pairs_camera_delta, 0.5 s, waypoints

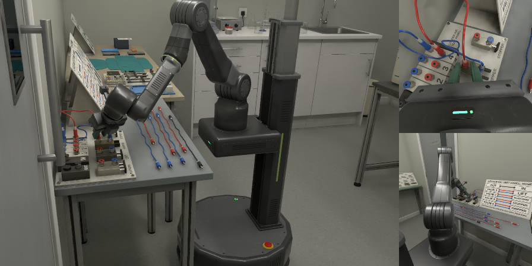R -345 2 1355, -47 47 74, 75 -23 62, 23. Base. Camera 590, 4 -93 -38

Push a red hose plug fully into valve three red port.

position x=+49 y=-61 z=-54 rotation rx=-3.5 ry=-6.9 rz=-6.9 | base forward=+0 left=+0 turn_left=+0.0
